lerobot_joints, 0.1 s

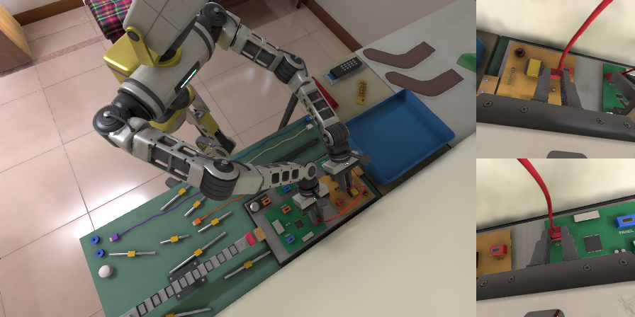R joints 92 0 -126 57 -120 63 104, 662 -94 834, 64 -34 -69, -47 -88 0, 18. L joints 69 15 -67 57 -125 46 12, 700 50 865, 64 -35 -68, -48 -88 0, 18. Torso joints 351. Base. Camera 451 -326 1631, -16 33 -93, 86 50 3
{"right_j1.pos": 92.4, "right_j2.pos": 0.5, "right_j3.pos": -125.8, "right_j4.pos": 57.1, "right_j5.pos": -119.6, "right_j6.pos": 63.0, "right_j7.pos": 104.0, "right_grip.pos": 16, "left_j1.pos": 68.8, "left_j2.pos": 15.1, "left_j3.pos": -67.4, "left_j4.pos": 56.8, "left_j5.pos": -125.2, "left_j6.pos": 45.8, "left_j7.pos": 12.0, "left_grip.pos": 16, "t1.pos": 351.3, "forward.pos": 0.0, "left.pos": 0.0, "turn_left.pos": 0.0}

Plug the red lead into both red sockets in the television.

{"right_j1.pos": 92.4, "right_j2.pos": 0.3, "right_j3.pos": -125.6, "right_j4.pos": 56.7, "right_j5.pos": -119.3, "right_j6.pos": 63.4, "right_j7.pos": 104.0, "right_grip.pos": 30, "left_j1.pos": 68.7, "left_j2.pos": 15.2, "left_j3.pos": -67.4, "left_j4.pos": 56.9, "left_j5.pos": -125.2, "left_j6.pos": 45.7, "left_j7.pos": 12.0, "left_grip.pos": 0, "t1.pos": 351.8, "forward.pos": -0.2, "left.pos": 0.0, "turn_left.pos": 0.0}
